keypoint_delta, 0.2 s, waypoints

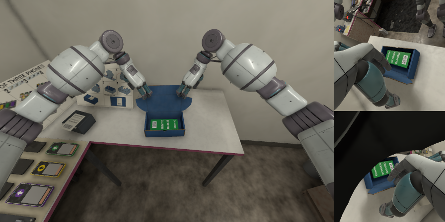R 121 422 548, 0 94 33, -75 22 -63, 69, tips 21 14 153, 30 103 155, 6 103 154. L -150 420 537, -1 94 33, -79 -21 58, 73, tips 21 -9 154, 30 -101 155, 6 -103 155. Base. Head -2 47. Camera 652, 0 73 69, 100 0 0

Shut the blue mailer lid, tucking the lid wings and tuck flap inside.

R489521499498500497505499503t500501500i500499500m500499500 L509522499504501497495499504t500495500i500501500m500502500 B501500500 E501496
